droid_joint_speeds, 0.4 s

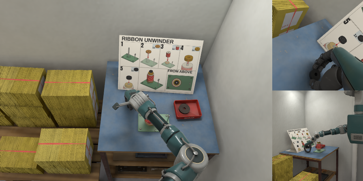R joints 68 46 -81 82 59 -46 27, 658 -188 838, 1 0 -100, 96 28 1, 23, tips 15 26 124, 23 64 125, 6 64 125, -10 40 65, -21 39 58. Torso joints 683. Base. Camera 87 -192 1821, 56 -2 -83, 1 -100 4

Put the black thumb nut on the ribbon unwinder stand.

[0.13, 0.09, 0.07, -0.03, 0.66, -0.03, -0.96, 0.92, 0.000, 0.011, -0.003, -0.001, -0.007, -0.002, 0.000, -0.007, -0.001, 0.000, 0.000, -0.007, 0.002, 0.000, -0.007, 0.000, 0.000, 0.000, 0.000]
